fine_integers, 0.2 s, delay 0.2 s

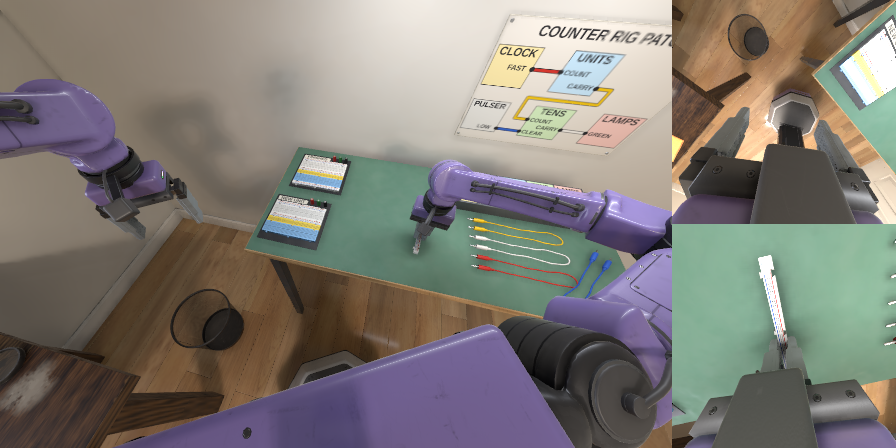R 404 -350 850, 0 0 -100, -61 -79 0, 12. L 460 220 1046, 0 0 -100, 10 -100 0, 94. Camera 119 -19 1418, 55 -15 -82, -27 -96 0
40448,-35038,84979,-29712,10143,33,1159,45991,21985,104610,-31376,-1504,-4,9400

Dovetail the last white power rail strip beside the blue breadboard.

40454,-35062,85736,-29722,10149,43,0,45998,21985,104609,-31375,-1503,-5,9400
